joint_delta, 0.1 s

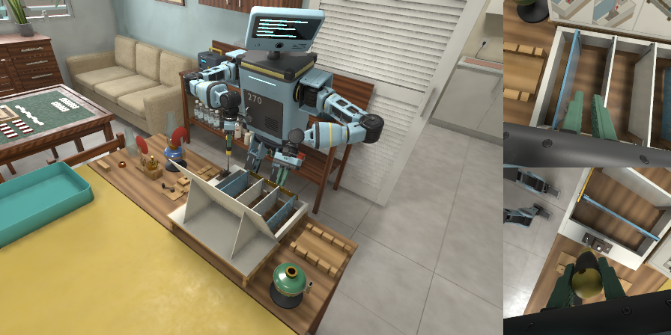R joints 100 3 -84 87 -92 96 -48, 417 61 260, 1 0 -100, 75 66 1, 32. L joints 86 78 -90 132 -135 70 62, 419 362 188, 53 11 -84, 1 -99 -13, 13. Torso joints 502. Base. Camera 1250 805 942, -65 -47 -59, -63 78 7

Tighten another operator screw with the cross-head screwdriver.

R503501498498506498229468 B500500500
